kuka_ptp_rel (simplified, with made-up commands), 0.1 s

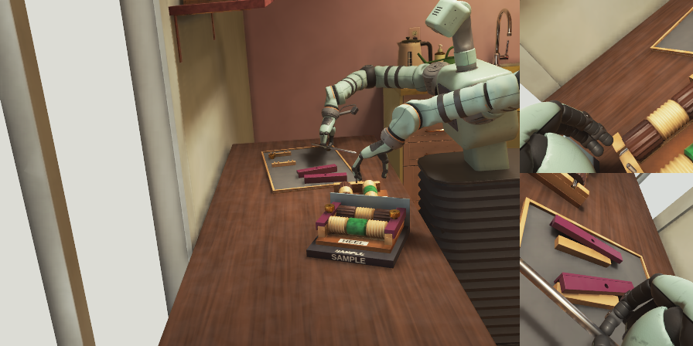R joints 80 63 -69 110 99 -59 23, 504 -104 68, 0 -1 -100, 53 85 -1, 0, tips 15 32 90, 16 46 91, 6 38 53. L joints 86 121 -86 130 104 -40 42, 411 369 123, -1 -21 -98, -100 6 0, 53, tips 13 -6 105, 18 -72 105, 3 -72 105. Torso joints 209. Base. Camera 598 1818 625, 8 -95 -31, -100 -6 -8

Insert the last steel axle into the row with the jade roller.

R: PTP_REL {A1 1.80, A2 -3.03, A3 -1.72, A4 3.14, A5 -6.89, A6 -4.75, A7 16.47}
R: GRIP(0.4)
L: PTP_REL {A1 -0.05, A2 0.17, A3 -0.22, A4 -0.54, A5 0.90, A6 0.18, A7 -1.36}
L: GRIP(52.2)
